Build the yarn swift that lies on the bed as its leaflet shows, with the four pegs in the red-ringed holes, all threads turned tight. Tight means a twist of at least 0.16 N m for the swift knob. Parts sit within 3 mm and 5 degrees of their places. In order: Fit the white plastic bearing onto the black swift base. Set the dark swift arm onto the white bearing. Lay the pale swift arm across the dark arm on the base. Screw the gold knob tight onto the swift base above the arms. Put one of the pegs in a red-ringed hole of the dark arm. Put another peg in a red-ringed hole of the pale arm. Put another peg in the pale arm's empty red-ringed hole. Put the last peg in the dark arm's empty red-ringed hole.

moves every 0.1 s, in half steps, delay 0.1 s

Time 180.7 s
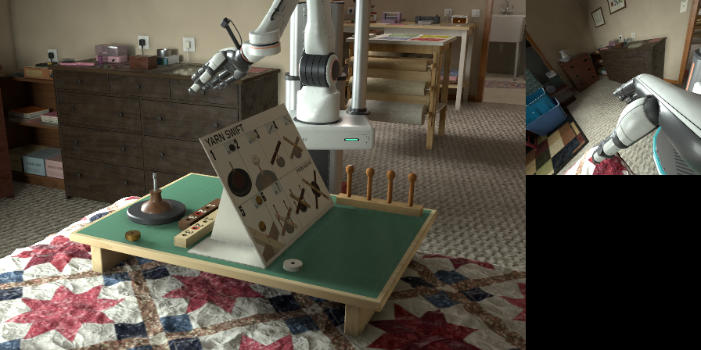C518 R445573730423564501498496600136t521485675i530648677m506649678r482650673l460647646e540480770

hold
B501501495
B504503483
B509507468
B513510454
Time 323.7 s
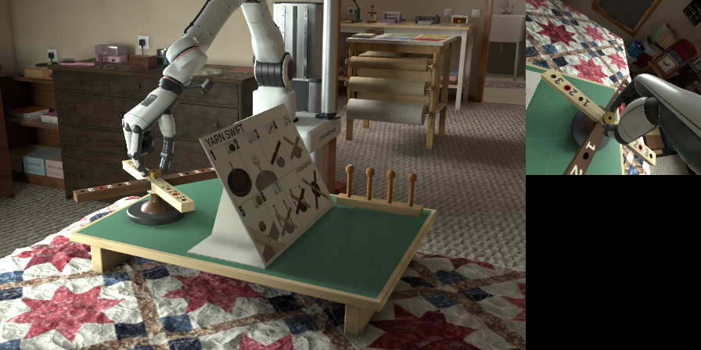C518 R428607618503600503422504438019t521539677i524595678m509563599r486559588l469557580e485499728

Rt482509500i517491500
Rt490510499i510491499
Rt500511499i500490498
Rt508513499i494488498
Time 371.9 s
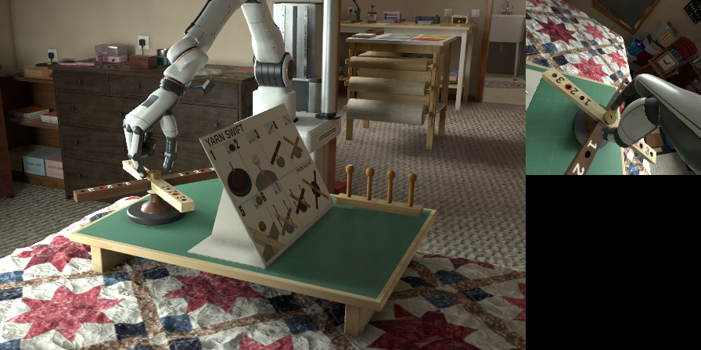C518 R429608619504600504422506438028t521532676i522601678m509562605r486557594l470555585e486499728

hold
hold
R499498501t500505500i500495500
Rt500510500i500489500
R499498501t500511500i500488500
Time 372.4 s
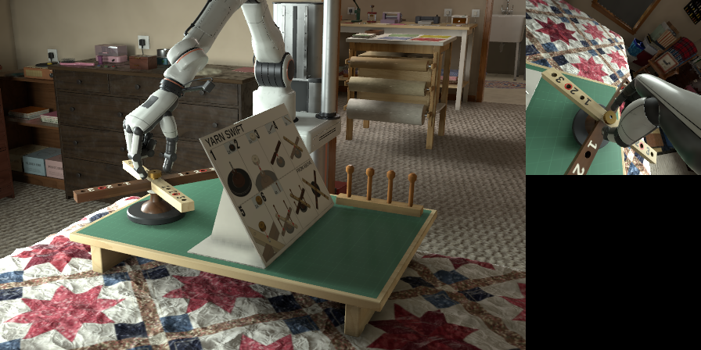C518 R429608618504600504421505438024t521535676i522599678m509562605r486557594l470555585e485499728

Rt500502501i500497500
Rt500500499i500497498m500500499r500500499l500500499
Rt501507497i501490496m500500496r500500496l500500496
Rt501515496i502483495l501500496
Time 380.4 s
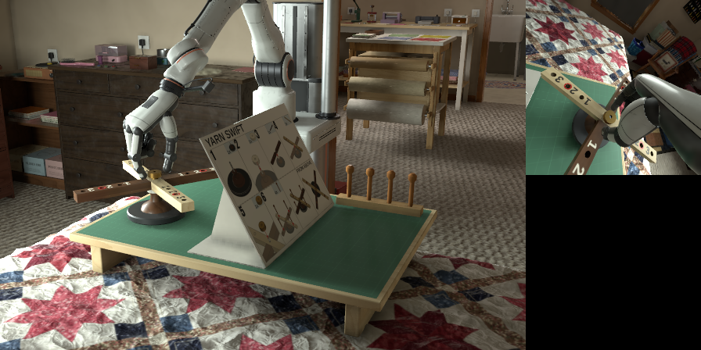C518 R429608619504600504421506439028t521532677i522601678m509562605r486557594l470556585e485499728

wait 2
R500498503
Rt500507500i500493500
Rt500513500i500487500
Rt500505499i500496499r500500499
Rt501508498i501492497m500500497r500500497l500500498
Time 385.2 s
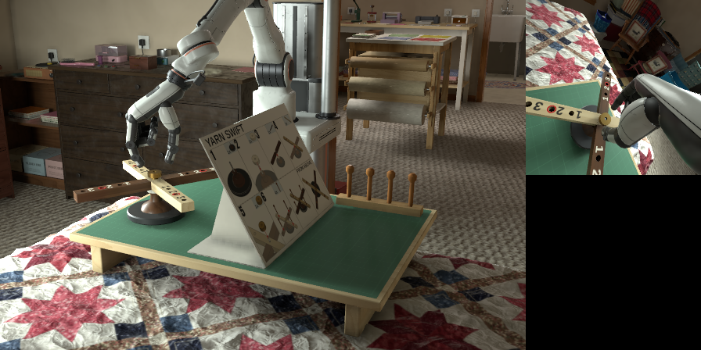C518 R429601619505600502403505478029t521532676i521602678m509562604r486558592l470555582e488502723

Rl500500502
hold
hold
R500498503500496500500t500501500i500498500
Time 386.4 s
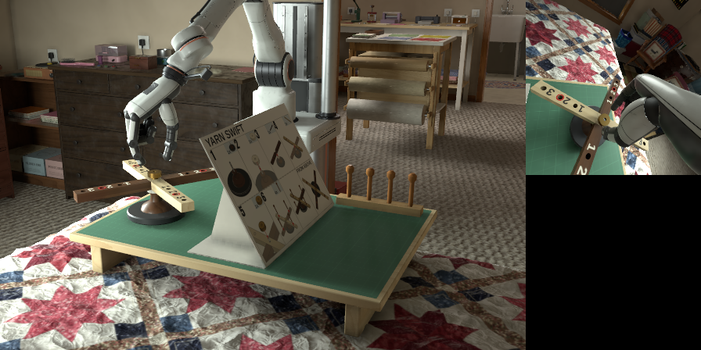C518 R428600619504600504413505450027t521533677i521601678m509561605r486557594l470556585e487498728

R500500503499482499500
R500498503499486499500
R500498503499490499500
hold
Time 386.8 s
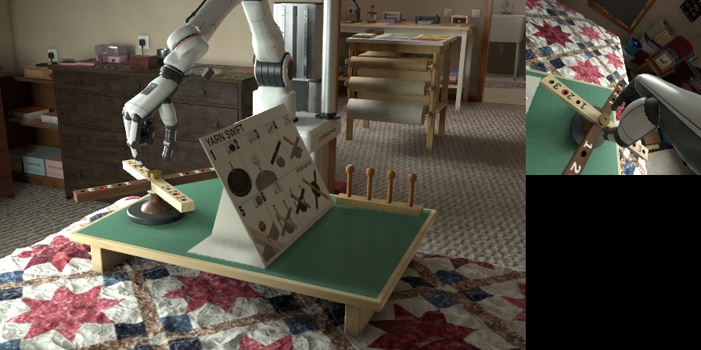C518 R429600619504600504420506440027t521533677i521601678m509561605r486557594l470556585e486497729

hold
hold
R501508501
R501520501
R501526501
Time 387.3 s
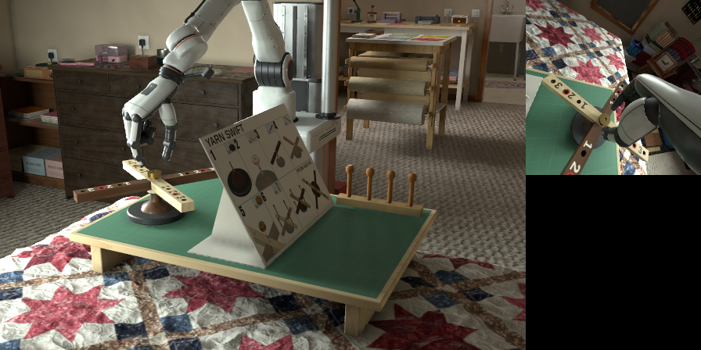C518 R429601619504600504421506439027t521533677i521601678m509561605r486557594l470556585e486497730

R500524503
R500522503
R500518503
R500510500
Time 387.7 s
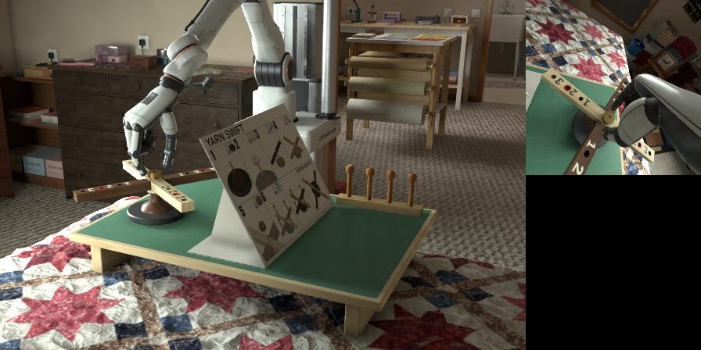C518 R429607619504600504421506439027t521533677i521601678m509561605r486557594l470556585e486499728

hold
R500498503
hold
Rt500504500i500496500
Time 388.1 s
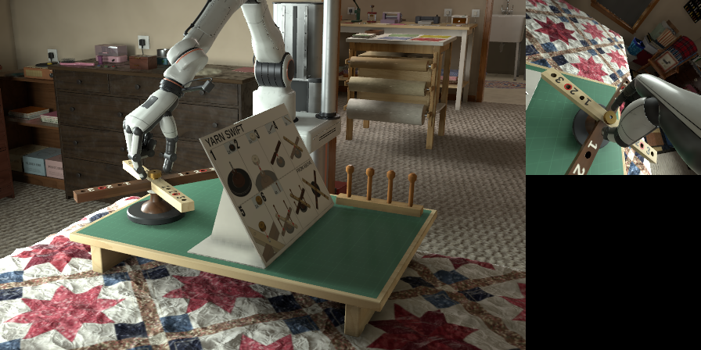C518 R429608619504600504421506439027t521533677i521601678m509561605r486557594l470556585e485499727

Rt500510500i500490500
Rt500505500i500493500
Rt501506499i501493498m500500499r500500499l500500499
R500498503t501510497i502489496m500500496r500500496l501500496
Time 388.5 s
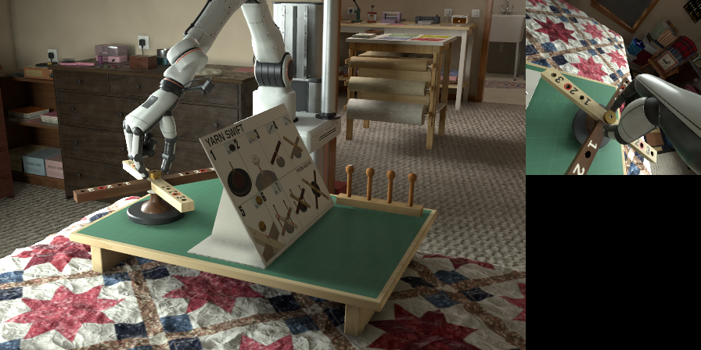C518 R429608619504600504421506439017t521540677i521595679m509561605r486557594l470556585e485499728

Rt501516496i502482495m500500495
Rt501515496m500500495r500500496l501501496
Ri502483495m500500495r500500496l501501496
Rt501514496i502482495m500500496r500500496
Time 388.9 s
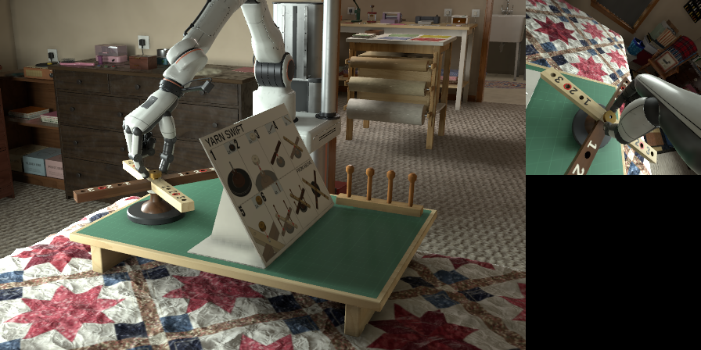C518 R428608619504600504421506439013t522543676i522593678m509562600r486557590l470556581e485499727

Ri503482495m500500496r500501496l501501497
Rm500500496r500501496l500501497
Rm500500496r500501496l500501497
Rm500500496r500501496l500501497
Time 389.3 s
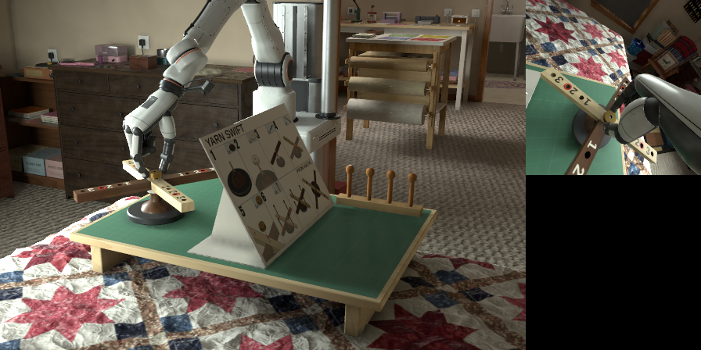C518 R428608619504600504421506439013t522543676i522593678m509562595r486558585l470557576e485499727

R500496503500508500500
R500496503499516501500m500501497r499502498l500501498
R501498501499518501500
R501496501500520500500
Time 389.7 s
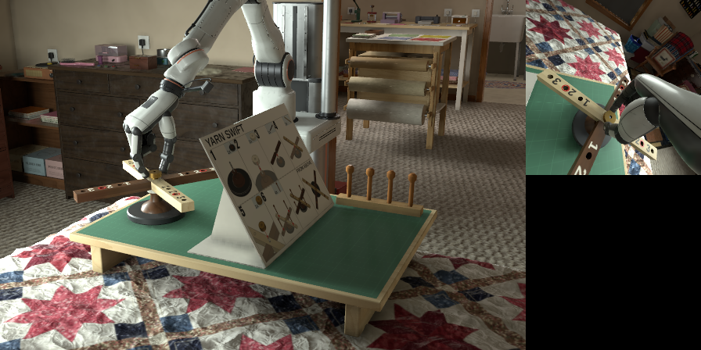C518 R428608619504600503417505444013t521543676i522593678m509562591r486559581l469559573e486499727

R500496503500520500500t503514496m500502499r500502499
R500496503501518501500
R500496503501518501500
R501498501500520500500
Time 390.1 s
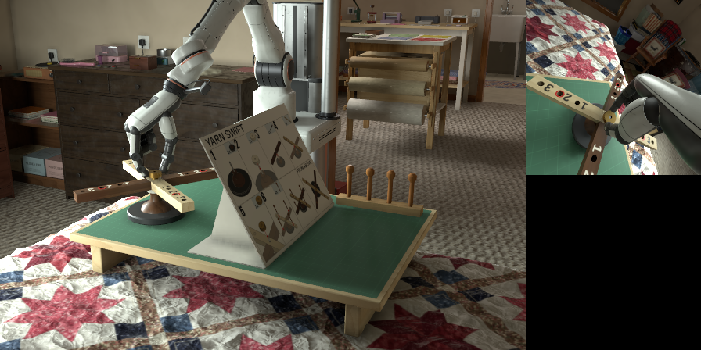C518 R428608619505600503410505456013t520544675i522592678m509564589r486561580l469559572e487501725

R500498503500520500500
R501498504501518501500
R501498504501518501500t505514497i501485496
R501498501500518500500
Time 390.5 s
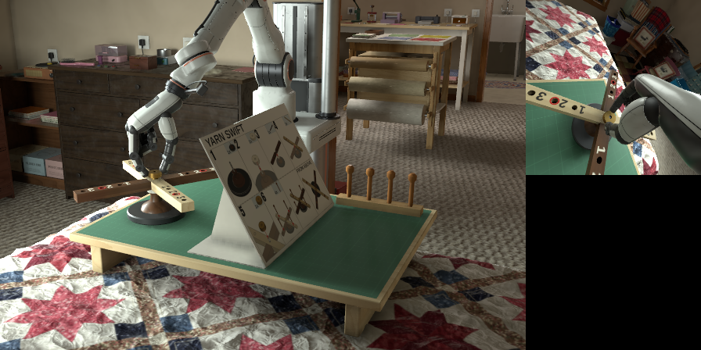C518 R428608619505600502405505470012t519544675i523591677m509564589r486561580l469559572e487502723

R501498501500512500500
Rt507513496
hold
hold
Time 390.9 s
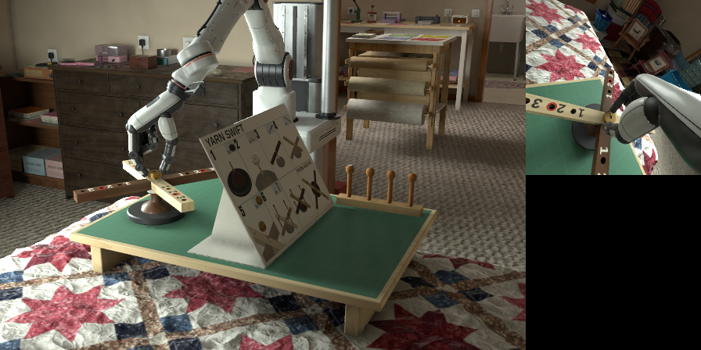C518 R428608619505600502403505478012t519545675i522591678m509564589r486561580l469559572e487504721

Rt504507499i501492498
Rt499500500i500499500
Rt499499500i500501500
Rt500498500i500502500
Rt500498500i500502500
Rt500497500i500502500
R500498503t501491501i500508500m500498506r500497504l500500503
Rt502491501m500497510r500496505l500498504
Rt502492501i499505500m500497510r500497509l501497509
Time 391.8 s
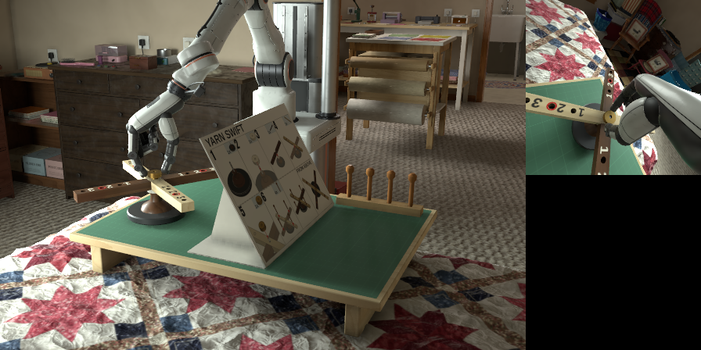C518 R429608619505600502403505478019t518540675i522596678m509564590r486560581l469559573e488504721

Rt502496500m499500509r500500506
Rt501498500m499500507r500500504l500500505
Rm500500503r500500503l500500503
R500490503m500500503r500500503
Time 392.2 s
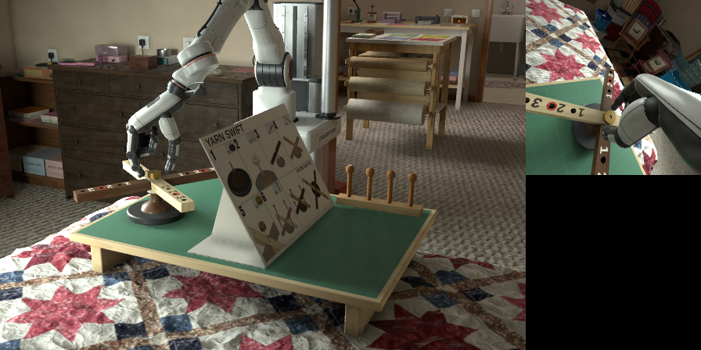C518 R429608619505600502403505478028t521532676i521602678m509561602r486558589l469556581e488504721

R500476503r500500503
R500462503r500500503l501499501
R500456503
R500464503l501500501
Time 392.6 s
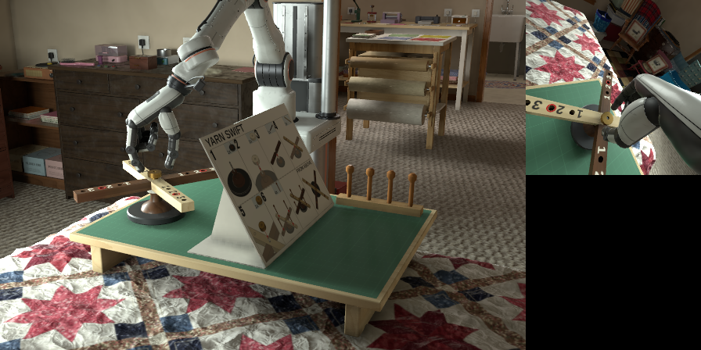C518 R428604619505600502403505478029t521531676i521602678m509561605r486557593l469556584e488502722

R500482500
hold
hold
R500498503
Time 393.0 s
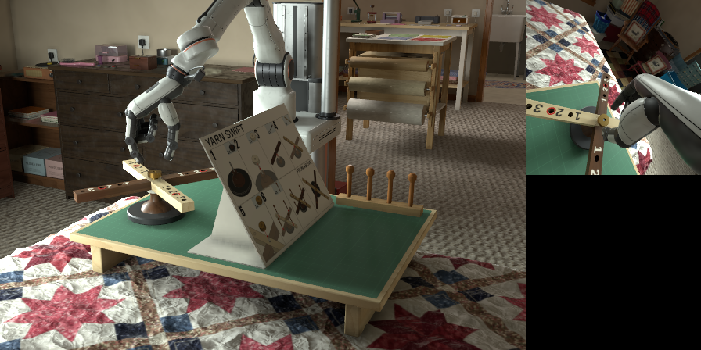C518 R428600619505600502403505478029t521531676i521602678m509561605r486557594l470556585e488502723

Rt501498501i500502501m500501502
Rt500489502i501514502m499502513
Rt500473503i504528503m498519548
Rt500461499i509538499m498558567
Rt501468498i507527498m500575557
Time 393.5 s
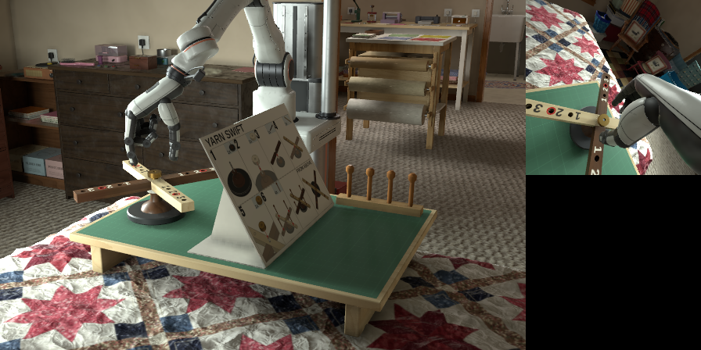C518 R428600619505600502403505478062t521513679i524624681m507568638r486557594l470556585e488502723

Rt501478496i508518496m502562524
Rm502536503
Rt500496499m501517499
hold
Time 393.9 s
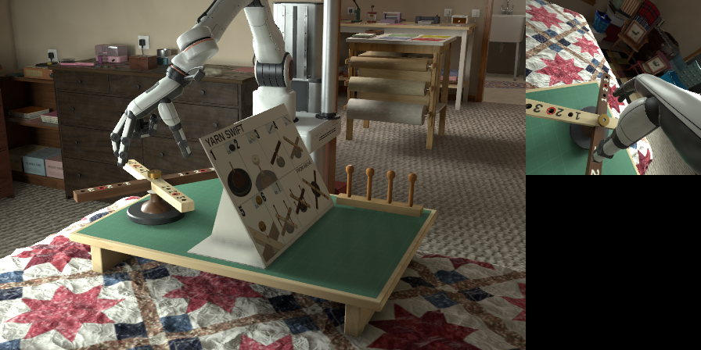C518 R428600619505600502403505478136t522485675i533648677m509644678r486557594l470556585e488502723

R500500503t500505501i501492501m500490500
R501506501t500511501i500486501m500488500
R501510501499500501500t500511501i500486501m500489500
R501512501498500504500t500513500i500489500m500491500
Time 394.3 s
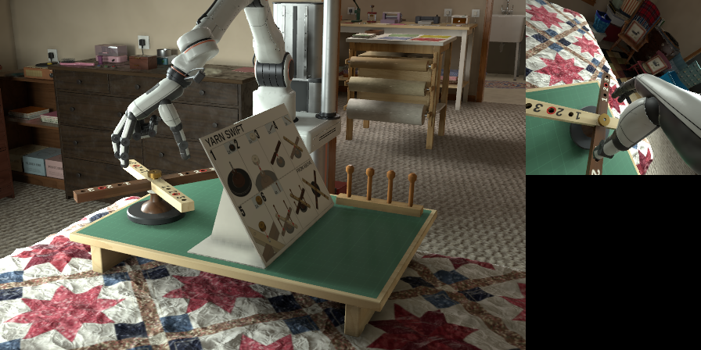C518 R429601619505600502403505478124t522492677i533637678m509638678r486557594l470556585e488502723

R501510501t499512500i500489500m500488500
R503512500498500504500t499512500i500489500m500488500
R501512501t500513500i500489500m500488500
R501512501498500504500t500512500i500489500m500488500
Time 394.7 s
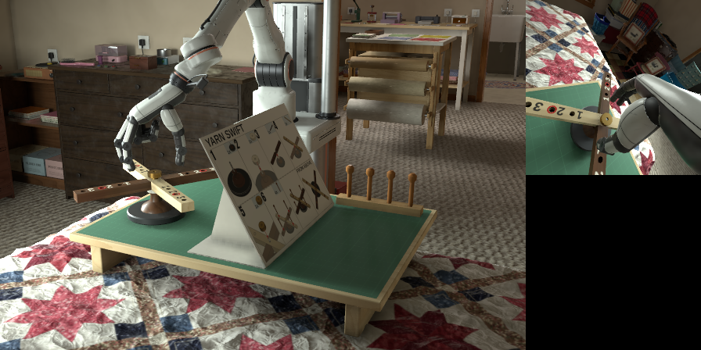C518 R429604618502600501402502478096t521507677i533623678m509625678r486557594l470556585e489502723

R500510500t500511500i500489500m500488500
R501512501t500510500i500488500m500488500
R501512501t500510500i500488500m500488500
R500512503t500509500i500489500m500488500
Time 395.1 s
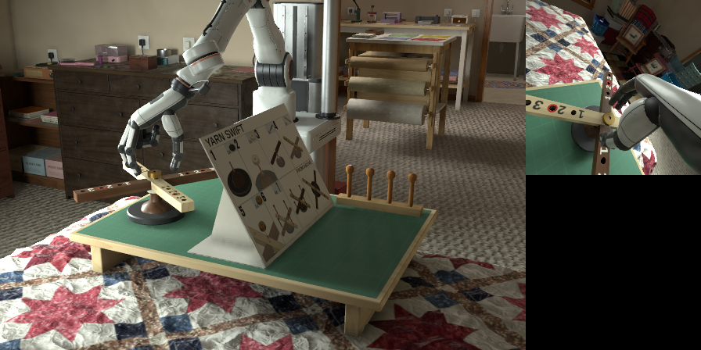C518 R429607618501600500402501478067t521521677i533609678m508610678r486557594l470556585e489503722

R500508503t500509500i500494500m500495500
Rt500499500i500499500
Rt501508499i500494499m500495499r500500498l500500498
Rt500501500i500499500m500498500r500499500l500499500
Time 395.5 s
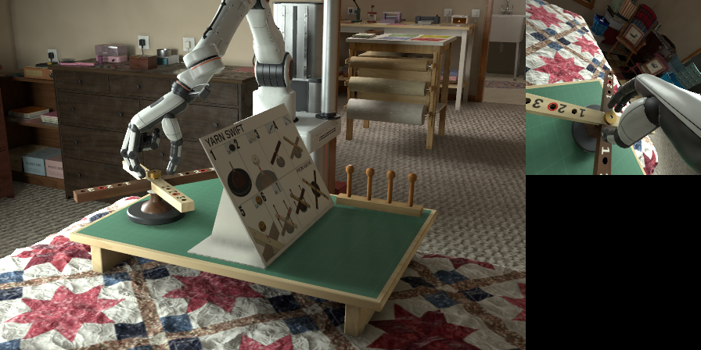C518 R429608618500600500402501478053t521528677i533601678m508602678r486557594l470556585e489503721

Rt500505500l500500501
Rt500508499i500498499m500497499r500500499l500500499
Rt500501500i500501500m500501500r500501500l500501500
hold
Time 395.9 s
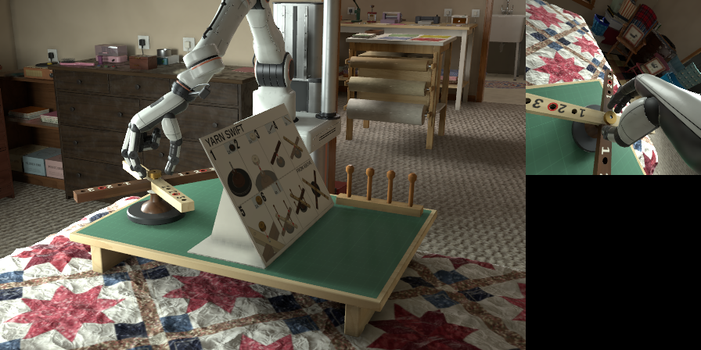C518 R429608618500600500402501478041t522536676i533598678m508598677r486557593l470555584e489503721

Rr500500501
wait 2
Rt500505500i500494500m500495500
Rt500511500i500489500m500489500
Rt500512500i500488500m500488500
